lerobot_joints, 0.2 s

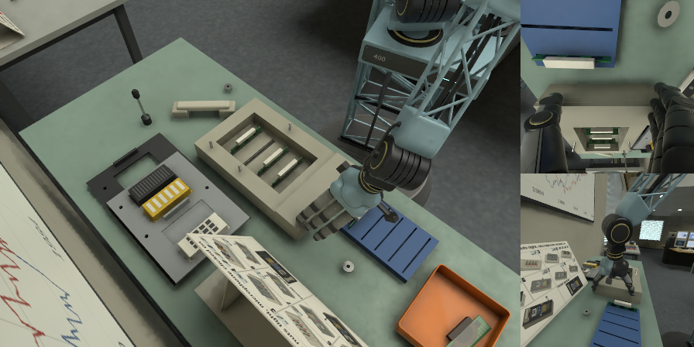R joints -30 36 -25 111 -7 42 30, 647 19 79, -6 -34 -94, 96 -27 4, 152, tips 0 -90 177, 30 88 178, 0 87 179, -30 91 178. Torso joints 481. Base. Camera 1115 102 899, -46 -30 -84, -50 87 -3
{"j1.pos": -30.1, "j2.pos": 36.3, "j3.pos": -24.9, "j4.pos": 111.2, "j5.pos": -6.7, "j6.pos": 41.9, "j7.pos": 30.2, "grip.pos": 100, "thumb_x.pos": 0.0, "thumb_y.pos": -90.0, "thumb_z.pos": 177.0, "index_x.pos": 30.3, "index_y.pos": 87.7, "index_z.pos": 178.5, "middle_x.pos": 0.0, "middle_y.pos": 87.5, "middle_z.pos": 178.6, "ring_x.pos": -30.3, "ring_y.pos": 90.8, "ring_z.pos": 177.8, "t1.pos": 480.5, "forward.pos": 0.0, "left.pos": 0.0, "turn_left.pos": 0.0}

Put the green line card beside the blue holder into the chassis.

{"j1.pos": -30.2, "j2.pos": 35.8, "j3.pos": -25.0, "j4.pos": 111.1, "j5.pos": -6.9, "j6.pos": 42.5, "j7.pos": 30.1, "grip.pos": 97, "thumb_x.pos": 0.0, "thumb_y.pos": -86.0, "thumb_z.pos": 176.0, "index_x.pos": 30.3, "index_y.pos": 81.7, "index_z.pos": 178.5, "middle_x.pos": 0.0, "middle_y.pos": 82.5, "middle_z.pos": 178.6, "ring_x.pos": -30.3, "ring_y.pos": 83.8, "ring_z.pos": 178.8, "t1.pos": 480.5, "forward.pos": 0.0, "left.pos": 0.0, "turn_left.pos": 0.0}
